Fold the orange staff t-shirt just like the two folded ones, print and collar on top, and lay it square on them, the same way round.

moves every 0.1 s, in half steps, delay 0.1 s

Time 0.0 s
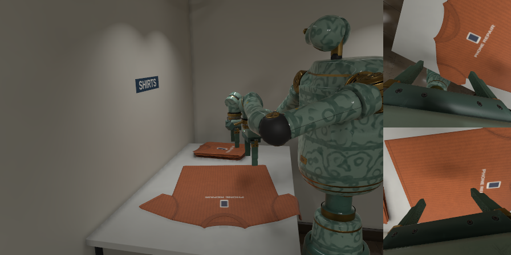C512 R549605619499600500504500400110e609580646 L551596529500600500497500600110e555549457

hold
B500497497
B499491490
B497483481
B495474471
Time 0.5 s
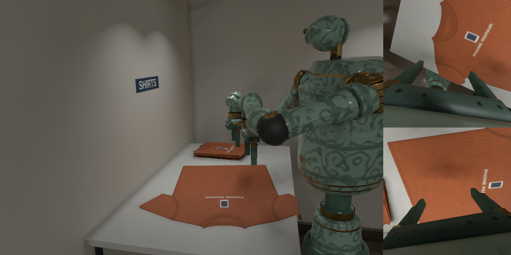C512 R552605625500600500501500400110e613580651 L551596535500600501500499600110e554549463

B494467463
B493463459
B492460456
B491459454
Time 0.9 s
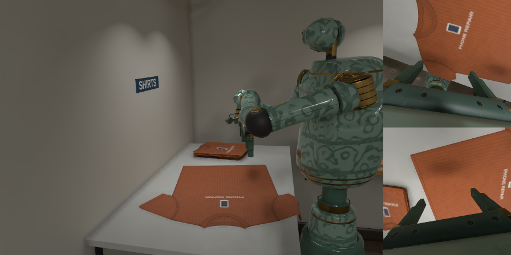C512 R567605652499600500488500401110e631580669 L556596562501600500512500599110e549549490

B492460455
L502498500 B493464459
B494468464
B495475472
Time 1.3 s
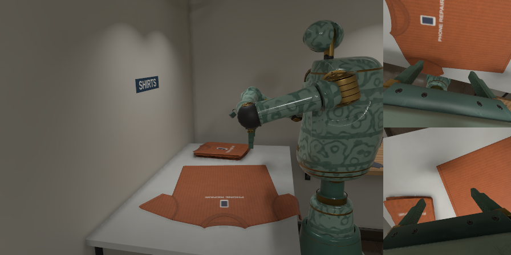C512 R586605676499600499476499403110e652580684 L564596588500600500525500597110e548549517

R501496496 B497483481
B499492491
hold
hold
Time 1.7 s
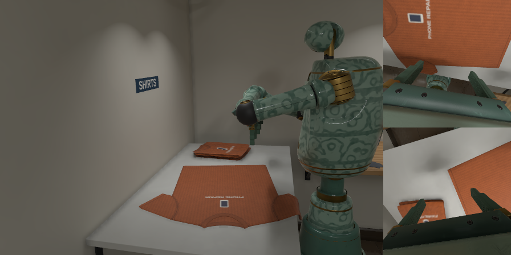C512 R592605682499600500473499404110e658580688 L567596595500600500528500596110e548549525

hold
hold
hold
hold
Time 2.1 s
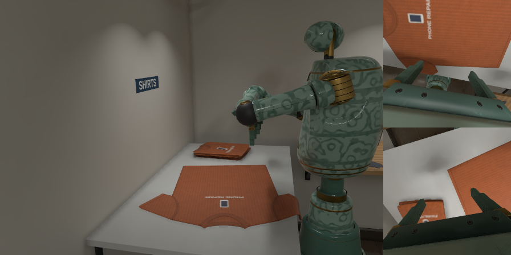C512 R592605682499600500473499404110e658580689 L567596595500600500528500596110e548549525

L500502492500504500500
L499506484500508500496
L499510475500512500500
L497512467500516500496
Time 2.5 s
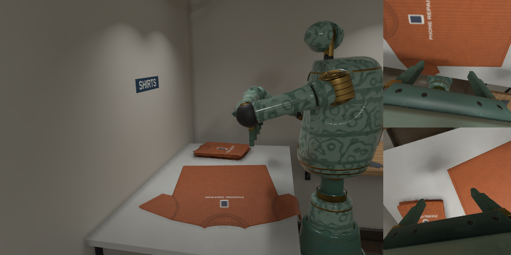C512 R592605682499600500473500404110e658580688 L566597592500600500533500594106e548551522

L496516458500522500500
L496520450500524500496
L494522448500526500500e509530447
L494522448500526500497e513530447
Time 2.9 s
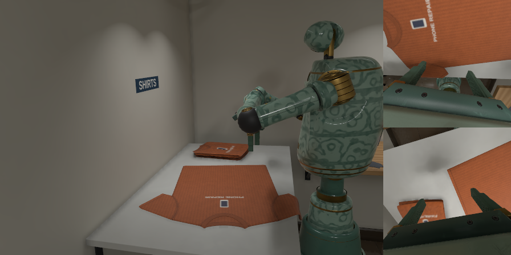C512 R592605682499600500473500404110e658580688 L565602582500600501550499587098e549556511

L494520448498526500500e515526448
L496520448498526500496
L496522450500526500500
L496522450500526500496
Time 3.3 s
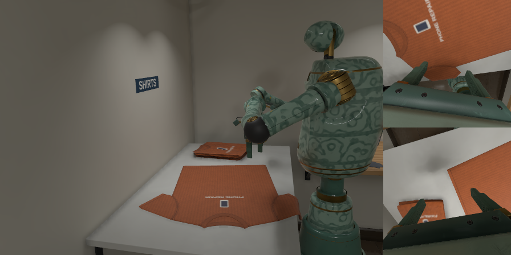C512 R592605682499600500473500404110e658580688 L564606570500600500566499575091e553561499

L494520448500526500500
L494522448500526500496
L494522450500526500500
L496520450498526500496e528516451
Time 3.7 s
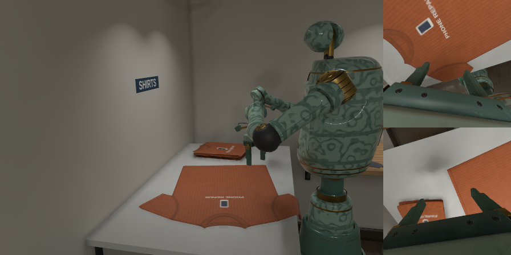C512 R592605682499600500473500404110e658580688 L562611559501600501580499560083e559565487

L496520448498526502500
L494522448500526502496
L494522450500526500500
L494520450500524500496
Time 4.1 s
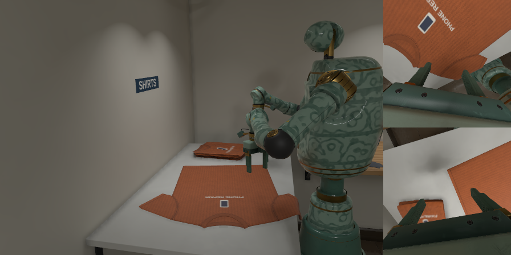C512 R592605682499600500473500404110e658580688 L561616548500600500590500543075e566567476

L494520448500526500500
L496522450500526500496
L496522450500526500500
L494522448500526500497
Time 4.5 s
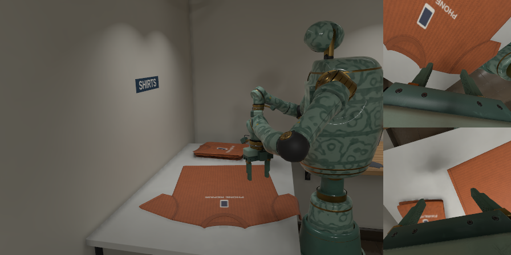C512 R592605682499600500473500404110e658580688 L560621536501600500597499524067e573566465

L495528452500526500500
L499538455500526500500
L500550459500524502500
L500558461500522502497
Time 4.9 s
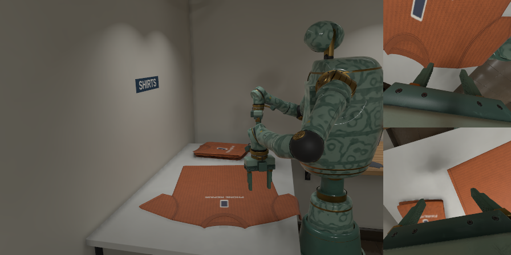C512 R592605682499600500473500404110e658580688 L559630526500600500600500505064e580564458

L501554467500520500500
L501544474500516500500e523508488
L502534480500512500500
L501522486500508500500
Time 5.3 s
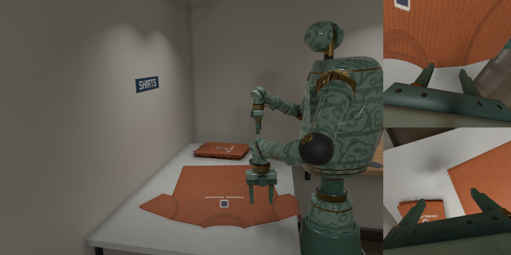C512 R592605682499600500473500404110e658580688 L559640520501600500600499492061e585566455

L500510492
L500504498500502500500
hold
hold
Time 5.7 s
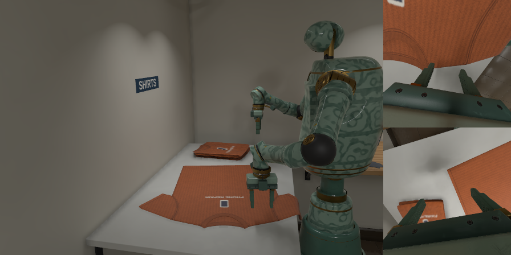C512 R592605682499600500473500404110e658580688 L559641519501600500599499490061e585566455

hold
hold
hold
L502498500
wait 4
R500502502502496500500
R497506505506492501500
R494512509510486502500
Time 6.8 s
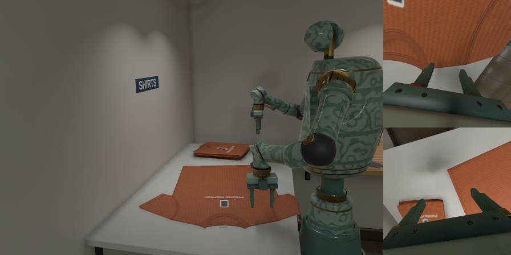C512 R592605682499600501475501403110e658580688 L559641519501600500599499490061e585566455

R491516513514480503500
R489518514516474501500
R485520515520466502500
R480522518526460503500
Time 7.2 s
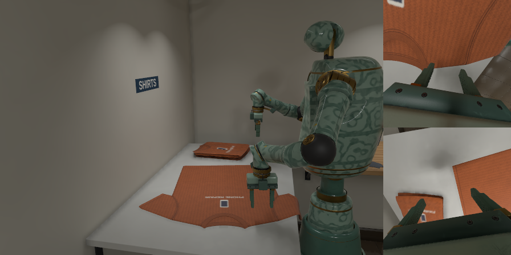C512 R589609685497599511491511401110e658583686 L559641519501600500599499490061e585566455

R476522518530456504500
R470522516532450502500
R464520515536444503500
R457514512540438502500
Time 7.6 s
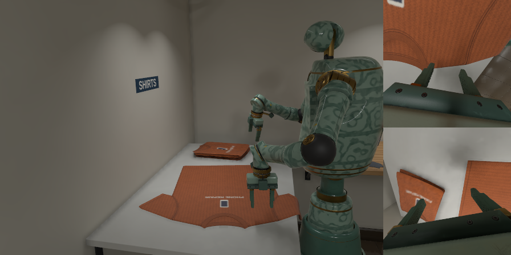C512 R583614689487594531525533409110e659586682 L559641519501600500599499490061e585566455

R450508506545432501500
R443502499549426498500
R436494493554422497500e505514485
R429484486560420498500e505512485
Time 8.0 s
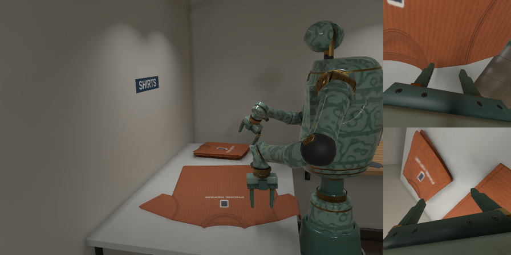C512 R572615690466580549564558450110e659589679 L559641519501600500599499490061e585566455

R425474479568416496500e506508491
R422464470577414493500e502502498
R422458462585414493500e501496504
R424452454593414493500e502490513
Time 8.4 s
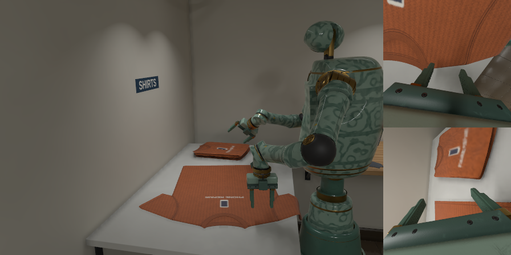C512 R555609684435553554574560530110e659590679 L559641519501600500599499490061e585566455

R428448444601414494500e498482520
R434444435609416496500e497478526
R445446432615420499500e494472529
R456450426620422502500e494468531
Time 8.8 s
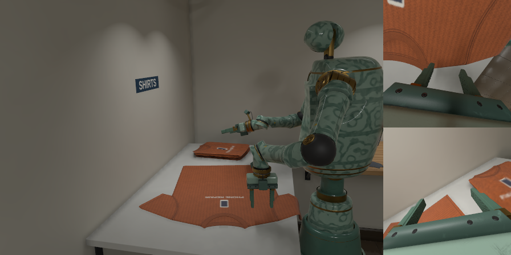C512 R540598672408521533534502594110e657585684 L559641519501600500599499490061e585566455

R469458422624424505500e491464533
R485472421625428509500e491462535
R499488426626430513500e491460535
R512506433625430515500e492460531
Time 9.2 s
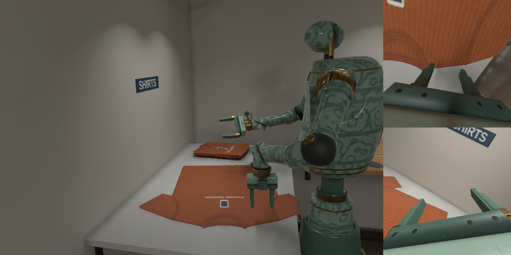C512 R535591655401505489489422561110e655577691 L560641519501600500599499490061e585566455

R524524442621428517500
R537540450617426518500
R547556461611426518500e487464522
R555566470603424517500
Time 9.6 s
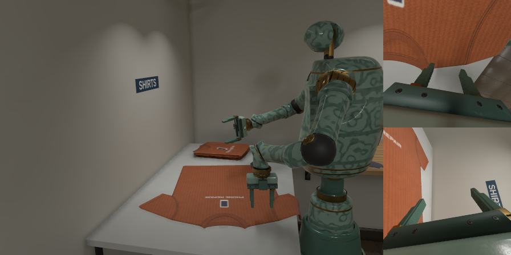C512 R541598643417521449494405469110e652569696 L559641519501600500599499490061e585566455

R561568482597422514500e478466518
R564572495590422510500e474464517
R564570507582422507500e471468512
R563564523576424505500e472472509
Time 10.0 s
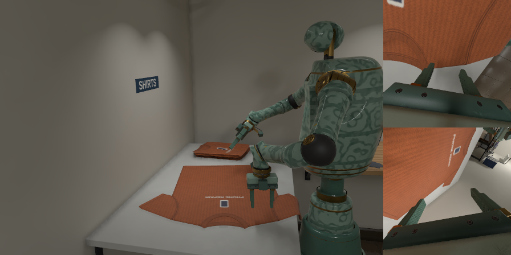C512 R554613639447556436538448423110e648563699 L559641519501600500599499490061e585566455

R558558536571426502500e472472509
R553550550566430499500e470474506
R545538560560436498500e474474505
R537528567556442495500e476476505
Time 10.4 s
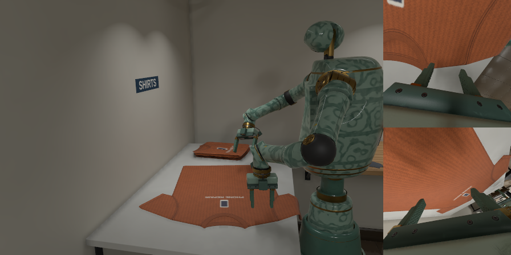C512 R566625648477585453578487438110e642557701 L559641519501600500599499490061e585566455

R531520568550448494500e477478503
R525512566544454493500e481480502
R520504563538460493500e485480503
R515500556532468492500e485486501
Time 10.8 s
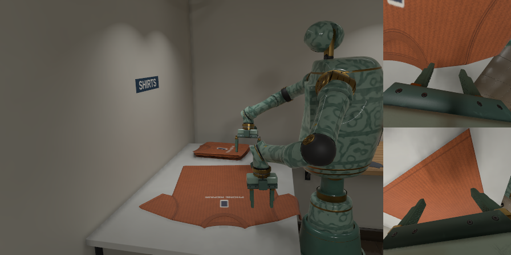C512 R572630662493598480595500470110e639553702 L559641519501600500599499490061e585566455

R510496549528474493500e491486502
R509496537522480494500e490490500
R507496526515486497500e494492501
R503496515509494498500
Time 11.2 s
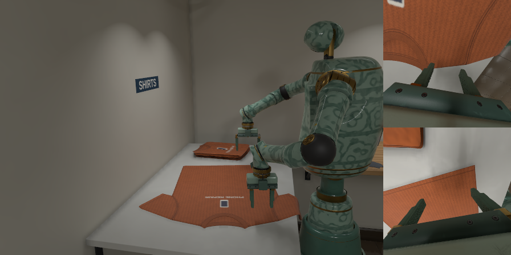C512 R575629672499600497599500488110e637550702 L559641519501600500599499490061e585566455

hold
hold
hold
R500504500500498500496 L500502500
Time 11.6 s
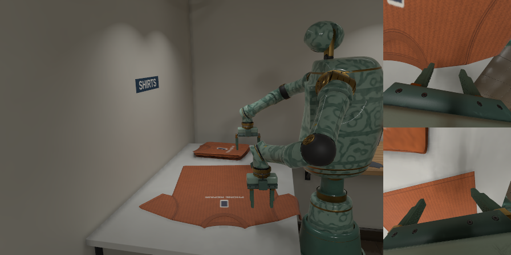C512 R575629673500600500599500490110e637550702 L559641519501600500599499490061e585566455

R500510502500498500487 L500504500
R501518504 L500508500
R501522504500500500487 L500510500
R501528504 L500514500
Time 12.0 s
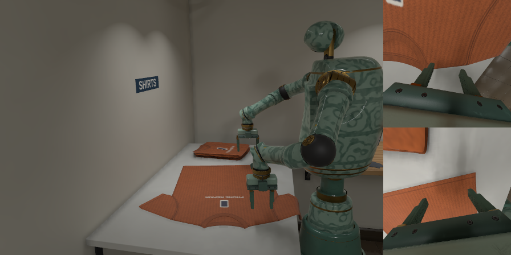C512 R575633674500600500600500491084e637552701 L559643519501600500599499490061e585566455

R501534504500500500487 L498516500502500502500
R501536504 L498516500
R503534507502500502489 L498516500
R503534507 L500518500
